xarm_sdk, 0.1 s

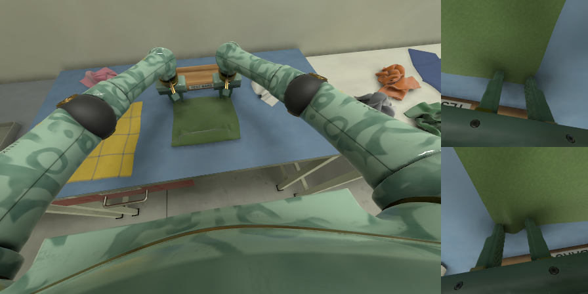R 656 -114 875, 22 0 -98, -1 100 0, 29. L 659 106 875, 21 0 -98, 0 100 0, 30. Base. Camera 126 -10 1366, 47 -7 -88, -15 -99 0
right.set_servo_cartesian([655.7, -113.7, 875.0, -179.8, 12.6, -179.3])
right.set_gripper_position(228)
left.set_servo_cartesian([659.3, 106.1, 875.0, 179.8, 12.2, 179.8])
left.set_gripper_position(230)
base.move(0.0, 0.0, 0.0)

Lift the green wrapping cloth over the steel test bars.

right.set_servo_cartesian([655.6, -110.9, 873.3, -179.7, 12.6, -179.3])
right.set_gripper_position(197)
left.set_servo_cartesian([659.5, 103.7, 873.3, 179.8, 12.1, 179.8])
left.set_gripper_position(192)
